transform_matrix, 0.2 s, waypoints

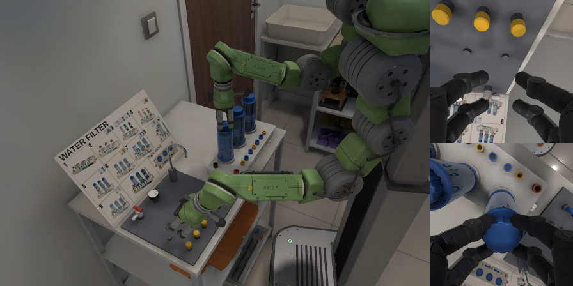R 443 -72 204, 1 0 -100, -26 97 0, 16, tips 19 -15 145, 18 18 146, -18 18 145, -18 -16 146. L 527 287 106, 56 -10 -82, 18 98 0, 28, tips 18 22 147, 18 -22 147, -18 -22 147, -18 22 147. Base. Camera 277 818 912, 17 -73 -66, -98 -18 -5
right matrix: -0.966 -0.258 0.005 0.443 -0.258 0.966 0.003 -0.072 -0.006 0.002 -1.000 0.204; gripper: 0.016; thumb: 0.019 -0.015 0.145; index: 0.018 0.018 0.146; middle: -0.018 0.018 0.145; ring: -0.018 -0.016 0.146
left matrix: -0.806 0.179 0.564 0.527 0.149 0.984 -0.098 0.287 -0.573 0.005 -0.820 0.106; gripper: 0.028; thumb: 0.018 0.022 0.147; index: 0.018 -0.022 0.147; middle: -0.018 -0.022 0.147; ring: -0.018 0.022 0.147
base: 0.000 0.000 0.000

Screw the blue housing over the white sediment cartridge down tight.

right matrix: -0.976 0.218 0.006 0.442 0.218 0.976 0.000 -0.071 -0.006 0.001 -1.000 0.205; gripper: 0.001; thumb: 0.018 0.016 0.127; index: 0.018 -0.026 0.117; middle: -0.018 -0.025 0.118; ring: -0.018 0.028 0.116
left matrix: -0.806 0.179 0.564 0.527 0.149 0.984 -0.098 0.288 -0.573 0.005 -0.820 0.106
base: 0.000 0.000 0.001
